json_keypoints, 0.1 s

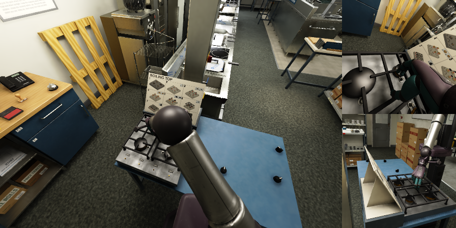R 444 491 148, 0 0 -100, 72 70 0, 52, tips 15 13 124, 23 80 125, 7 80 125, -10 41 61, -21 39 56. Base. Camera 15 185 885, 62 23 -75, 35 -94 0
{"arm": {"points": [444.0, 491.3, 268.4, 418.8, 466.3, 148.3, 470.0, 516.3, 148.5], "thumb": [15.3, 13.2, 124.3], "index": [23.3, 79.6, 125.2], "middle": [6.5, 80.0, 125.4], "ring": [-9.9, 40.8, 60.9], "little": [-21.3, 38.9, 56.3]}, "base": [0.0, 0.0, 0.000]}

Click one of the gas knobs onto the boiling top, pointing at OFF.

{"arm": {"points": [447.7, 420.4, 274.5, 421.1, 396.1, 154.8, 472.7, 443.9, 154.3], "thumb": [15.3, 14.2, 124.3], "index": [23.3, 79.0, 125.3], "middle": [6.7, 80.0, 125.2], "ring": [-9.9, 40.8, 64.9], "little": [-21.3, 38.9, 58.3]}, "base": [0.0, 0.1, 0.000]}
